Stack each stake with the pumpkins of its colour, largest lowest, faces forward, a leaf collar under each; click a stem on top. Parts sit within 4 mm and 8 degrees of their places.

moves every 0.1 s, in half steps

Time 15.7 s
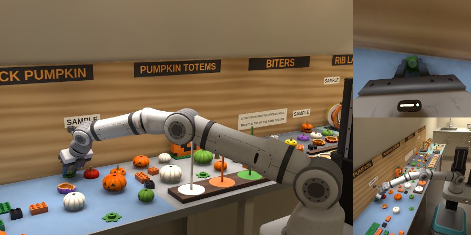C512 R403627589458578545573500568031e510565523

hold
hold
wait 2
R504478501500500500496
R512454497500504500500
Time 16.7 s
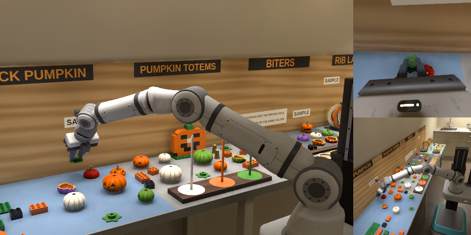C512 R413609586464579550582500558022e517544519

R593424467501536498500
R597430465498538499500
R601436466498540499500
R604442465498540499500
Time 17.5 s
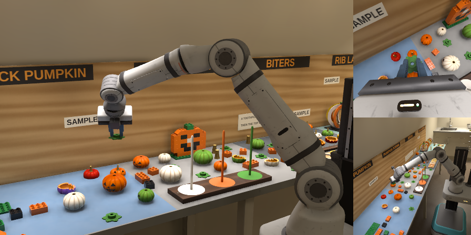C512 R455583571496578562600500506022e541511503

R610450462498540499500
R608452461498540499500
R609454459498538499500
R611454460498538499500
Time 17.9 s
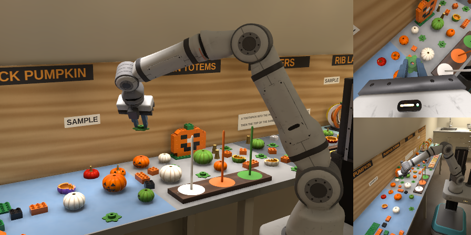C512 R475574564511578561598501482022e555502497

R614456460500538497500
R612462459500538497500
R613474457498538499500
R613488457498536499500
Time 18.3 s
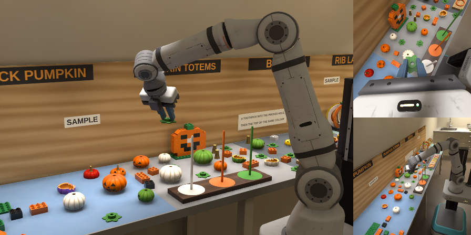C512 R502565554528578555589501454022e570496492

R597512465498528499500
R575534473500520500500
R544538484
R520530491498504499500
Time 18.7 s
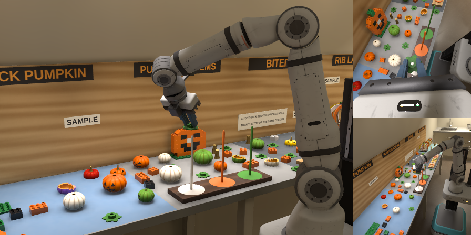C512 R518570549536578551581501442022e579493489

R505516497498502499500
hold
R500500500
hold
R500502500
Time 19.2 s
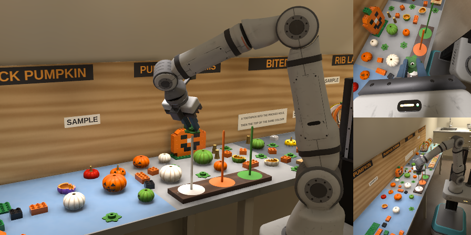C512 R519572548537578550581500441022e579493489

R500508503
R499518504
R500520503
R500520500
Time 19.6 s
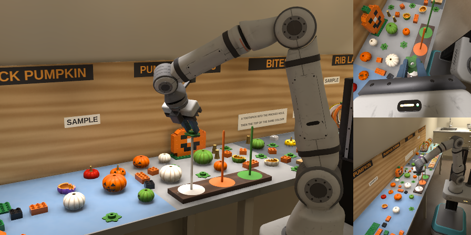C512 R519575549537578550581500441022e577493490

R500524500
R500536500
R500556500
R500574500
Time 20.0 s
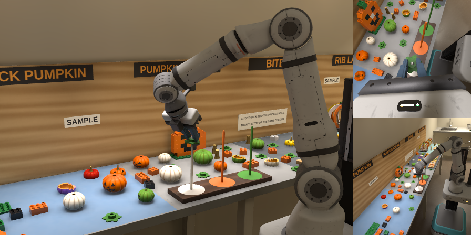C512 R519581549537578550581500441022e574494491

R500582500
R500584500
R500582500
R500584500
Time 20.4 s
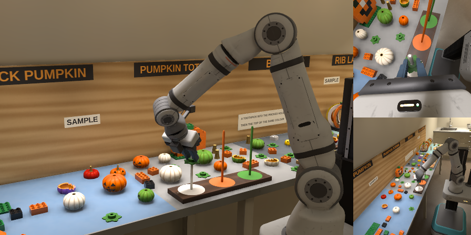C512 R519600549537578550581500441022e565497494

R500584500
R500582500500502500500
R500570500
R498554499
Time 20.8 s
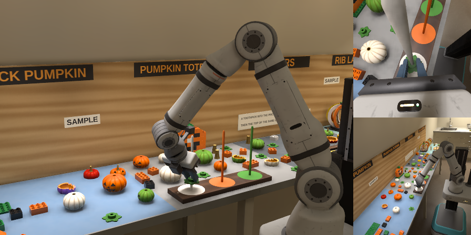C512 R519616549538578550580500440022e555502498

R501534498
R501518498499500502513
R500506500
hold
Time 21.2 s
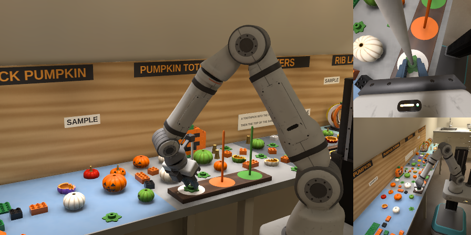C512 R519622549537579550580500440029e552504499

hold
R500500500
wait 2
R492486491
R481468482
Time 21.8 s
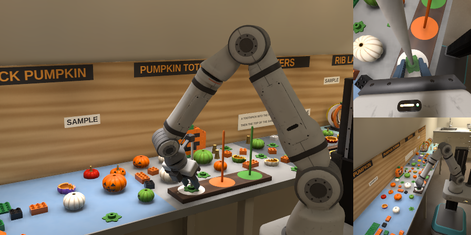C512 R518622549537579550580500440035e552504499

R459450480500498500500
R439440490500494500540
R428438517499490502540
R432442550499484502540
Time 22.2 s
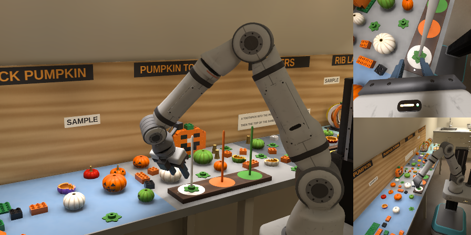C512 R507610547534579551582500443047e553503496

R451456584497476500540
R470472602497470500540
R488492608499470502534
R498510606499470502500
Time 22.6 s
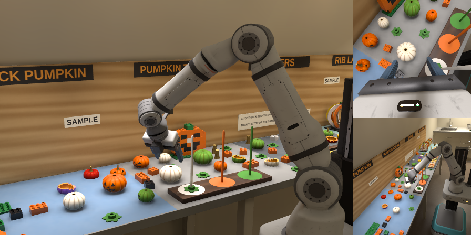C512 R499603563526580554591500458078e554503502

R502532584499476502500
R505546558500484500500
R506544531502492501500
R503530512502496501500
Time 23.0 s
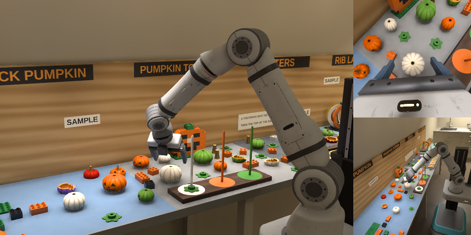C512 R500611579517580557596500472099e552506509

R503514502
hold
hold
hold
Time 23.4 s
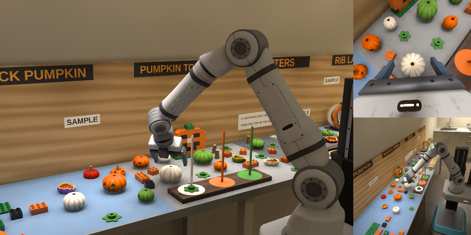C512 R500613580516580557596500472099e552506509

R500514500
R500532500
R500546500
R500548500
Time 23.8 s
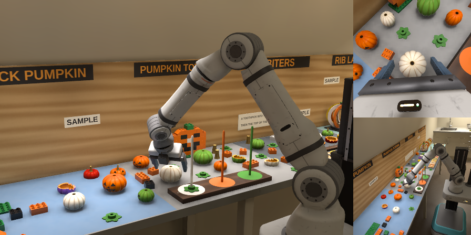C512 R500619580517580557596500472099e549508511

R501540498
R501528498
hold
R498504499
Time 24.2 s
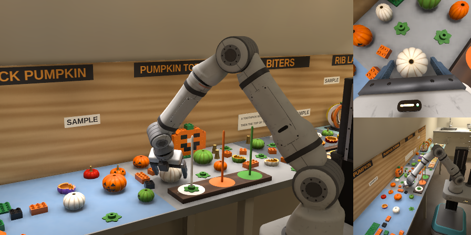C512 R500625580516580557596500472099e546511513

R500500500
hold
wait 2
R500500500498500499480
hold
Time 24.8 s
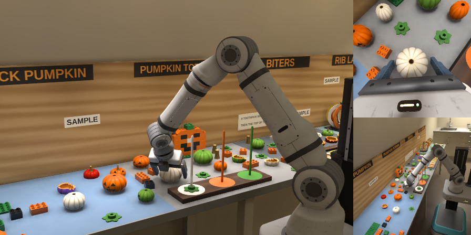C512 R500625580517580557596500472099e546511513

hold
hold
hold
hold
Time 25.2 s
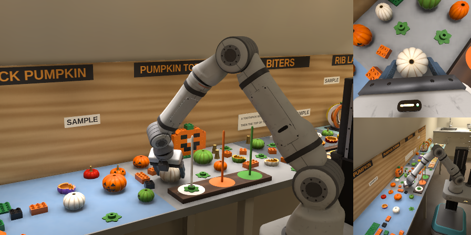C512 R500625580517581557596500472082e546511513

hold
hold
R500476500500494500505
R500448497502486501500
R501414493500468503500
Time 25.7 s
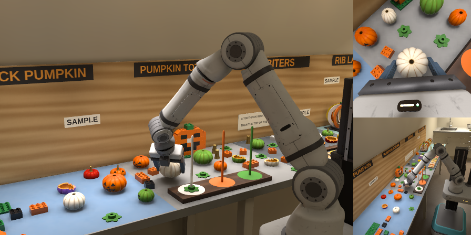C512 R500618579512580558598500479082e549508511

R502392488500452500500
R504384482500442500500
R503390477500438500500
R503400474500438500500
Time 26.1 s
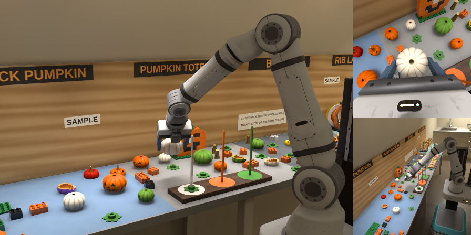C512 R501595575487581558598500521082e570497500

R501406470500438500500
R503414464500442500500
R504422460501444498500
R505430455501446498500
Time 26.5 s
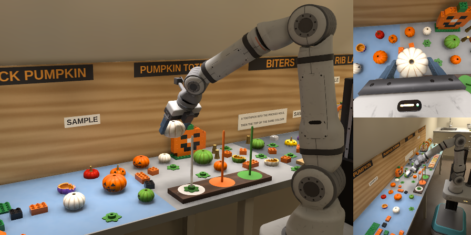C512 R502578567465581548581500559082e588492490

R505438453500448500500
R507446449500448500500
R509452451501446498500
R510458455501442498500
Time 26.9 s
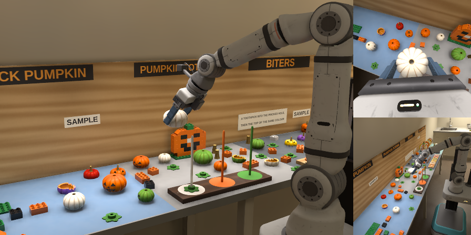C512 R503567557450581532553499585082e599491481

R514462460500440500500
R515466468500438500500
R516470474500436500500
R516476480500436500500
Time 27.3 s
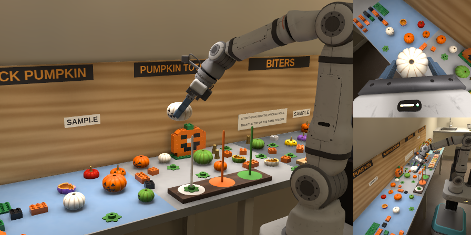C512 R506560550441581507511499599082e601491478

R518480484500436500500
R520486488500436500500
R520490491500436500500
R522496492501436498500
